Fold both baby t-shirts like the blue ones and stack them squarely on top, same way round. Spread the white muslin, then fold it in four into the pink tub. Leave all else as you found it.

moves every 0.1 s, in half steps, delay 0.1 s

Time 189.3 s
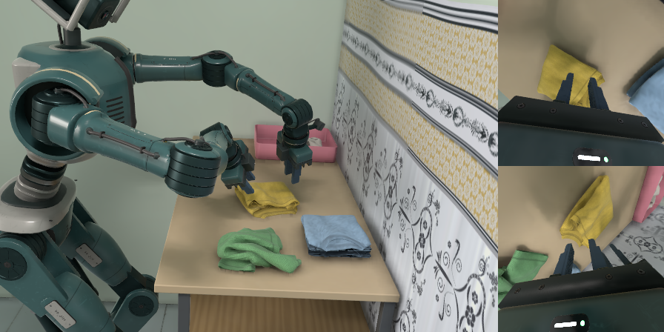C521 R507639566541575551505442581029e478587464 L535641588505594534546528416028e480574621

R477474486485512514500 L494470551469482488500
R477472486487512513500 L494470555469482488500
R476472484486512511500 L493468558469482491500
R476474484486512511500 L494468555470484490500
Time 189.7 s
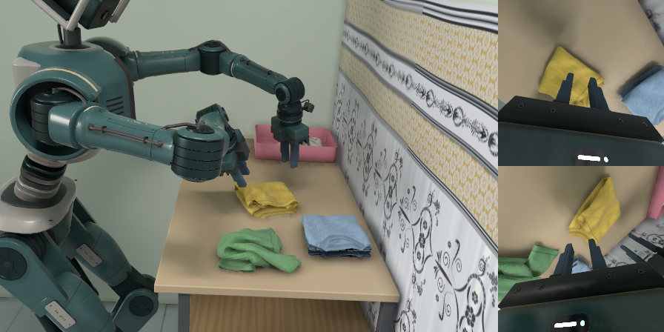C521 R502634563538583540518451585029e480581466 L534634598510599513558505419028e474571642

R483482492 L497480537481490493500
R493494497498502504500
L500500500
L499502498501500502500
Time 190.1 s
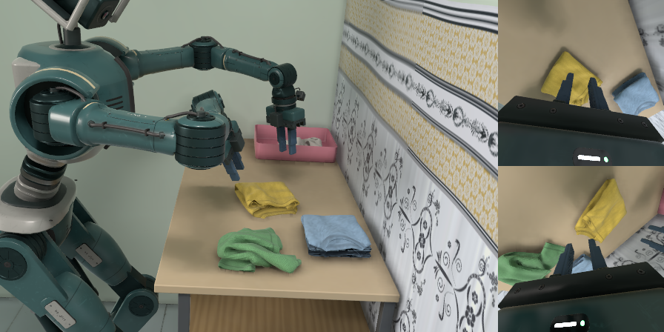C521 R498630561535588533525458587029e481577468 L533630606515599500564490424028e468571654

hold
L500500500
L494508494499492503495
L480522482498480504500
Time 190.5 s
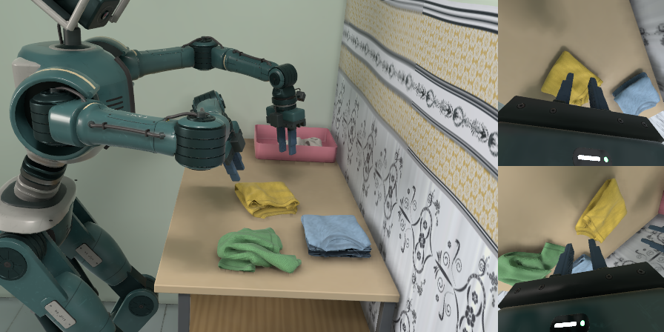C521 R499630560535588533525458587029e481577468 L533630606514599500564491424028e468571654

L469532472497470507492e506506491
L466534471498466508500e507502489
L470534474498466508494e509510488
R500498500 L474534476497468507500e506512491
